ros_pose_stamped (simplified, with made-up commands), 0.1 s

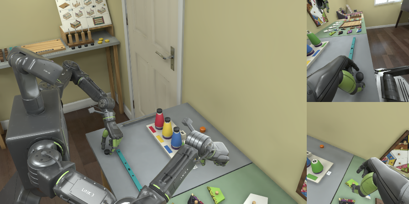R 594 -236 194, -4 30 -95, 99 13 0, 23, tips 15 20 124, 15 73 125, 7 43 74, -10 40 66, -22 39 59. L 253 140 17, -41 -23 -88, -50 86 1, 25, tips 15 -19 125, 15 -74 125, 6 -44 74, -10 -40 66, -22 -39 59. Base. Camera 196 -945 978, 22 81 -55, 96 -28 -3
right_pose: {position: {x: 0.5945, y: -0.2356, z: 0.1941}, orientation: {x: -0.650, y: -0.744, z: -0.104, w: 0.115}}
right_gripper: {position: 0.0233}
right_thumb: {thumb_x: 0.0149, thumb_y: 0.0199, thumb_z: 0.1242}
right_index: {index_x: 0.0151, index_y: 0.0731, index_z: 0.1249}
right_middle: {middle_x: 0.0066, middle_y: 0.0433, middle_z: 0.0739}
right_ring: {ring_x: -0.0099, ring_y: 0.0400, ring_z: 0.0658}
right_little: {little_x: -0.0216, little_y: 0.0388, little_z: 0.0593}
left_pose: {position: {x: 0.2530, y: 0.1396, z: 0.0171}, orientation: {x: 0.255, y: -0.936, z: 0.058, w: 0.234}}
left_gripper: {position: 0.0248}
left_thumb: {thumb_x: 0.0148, thumb_y: -0.0193, thumb_z: 0.1246}
left_index: {index_x: 0.0154, index_y: -0.0744, index_z: 0.1254}
left_middle: {middle_x: 0.0064, middle_y: -0.0438, middle_z: 0.0739}
left_ring: {ring_x: -0.0097, ring_y: -0.0400, ring_z: 0.0658}
left_little: {little_x: -0.0216, little_y: -0.0392, little_z: 0.0593}
base: {forward: 0.0000, left: 0.0000, turn_left: 0.000}

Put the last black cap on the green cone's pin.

right_pose: {position: {x: 0.5946, y: -0.2356, z: 0.1940}, orientation: {x: -0.650, y: -0.744, z: -0.104, w: 0.115}}
right_gripper: {position: 0.0238}
right_thumb: {thumb_x: 0.0155, thumb_y: 0.0198, thumb_z: 0.1242}
right_middle: {middle_x: 0.0066, middle_y: 0.0433, middle_z: 0.0736}
right_ring: {ring_x: -0.0099, ring_y: 0.0399, ring_z: 0.0658}
right_little: {little_x: -0.0209, little_y: 0.0395, little_z: 0.0599}
left_pose: {position: {x: 0.2529, y: 0.1393, z: 0.0123}, orientation: {x: 0.256, y: -0.936, z: 0.058, w: 0.234}}
left_gripper: {position: 0.0245}
left_thumb: {thumb_x: 0.0149, thumb_y: -0.0194, thumb_z: 0.1246}
left_index: {index_x: 0.0154, index_y: -0.0743, index_z: 0.1254}
left_middle: {middle_x: 0.0064, middle_y: -0.0433, middle_z: 0.0733}
left_ring: {ring_x: -0.0098, ring_y: -0.0399, ring_z: 0.0658}
left_little: {little_x: -0.0214, little_y: -0.0392, little_z: 0.0593}
base: {forward: 0.0001, left: 0.0001, turn_left: 0.000}
